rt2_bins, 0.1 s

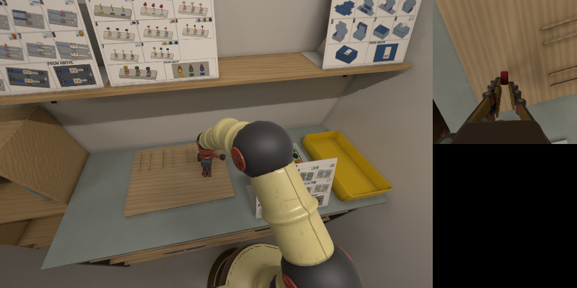R 484 345 106, -1 1 -100, 99 13 0, 18. Base. Camera 52 211 904, 63 12 -77, 19 -98 0

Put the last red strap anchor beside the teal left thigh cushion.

0 136 107 128 126 128 130 239 128 128 128
